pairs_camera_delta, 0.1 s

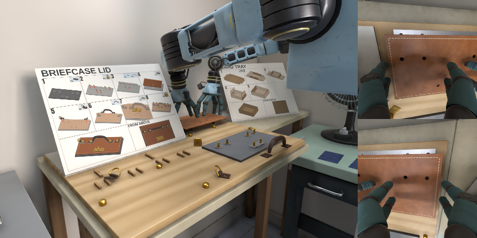R 138 -29 1106, -12 98 14, 74 -1 67, 94, tips 18 -55 131, 19 55 131, -19 55 131, -19 -55 131. L 16 0 1000, 12 93 35, 74 -32 60, 112, tips 19 66 131, 19 -66 131, -19 -66 131, -19 66 131. Base. Camera 314, -1 -97 -26

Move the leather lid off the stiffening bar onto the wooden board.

R: position x=-2 y=+5 z=-1 rotation rx=+0.0 ry=+0.0 rz=+0.0 thumb thumb_x=+0 thumb_y=-1 thumb_z=+0 index index_x=+0 index_y=+0 index_z=+0 middle middle_x=+0 middle_y=+0 middle_z=+0 ring ring_x=+0 ring_y=+0 ring_z=+0 | L: position x=+2 y=+4 z=+3 thumb thumb_x=+0 thumb_y=+0 thumb_z=+0 index index_x=+0 index_y=+0 index_z=+0 middle middle_x=+0 middle_y=+0 middle_z=+0 ring ring_x=+0 ring_y=+0 ring_z=+0 | base forward=+0 left=+0 turn_left=+0.0
